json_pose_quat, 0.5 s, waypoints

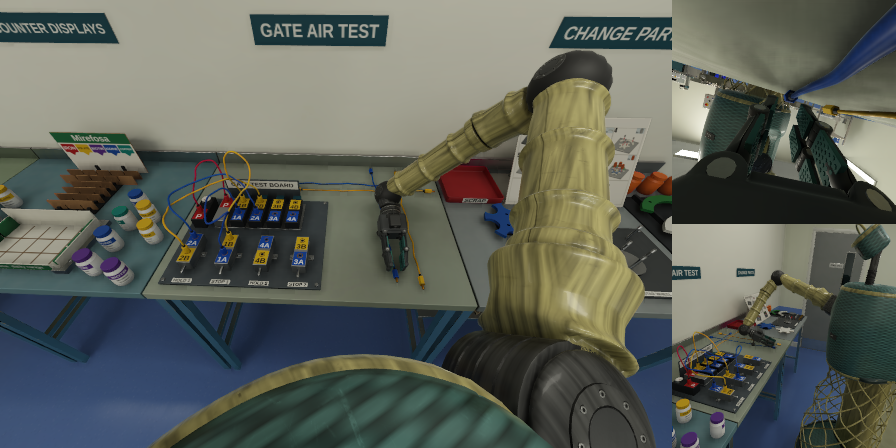R 422 -415 41, -84 47 -29, -49 -87 0, 28. Base. Head -30 46. Camera 120 -41 670, 60 -35 -72, -50 -87 0
{"arm": {"position": [0.422, -0.415, 0.041], "rotation": [0.150, -0.778, 0.201, 0.576], "gripper": 0.028}, "base": [0.000, 0.000, 0.000], "head": [-0.525, 0.808]}

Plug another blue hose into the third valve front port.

{"arm": {"position": [0.423, -0.415, 0.030], "rotation": [0.150, -0.780, 0.201, 0.574]}, "head": [-0.523, 0.807]}
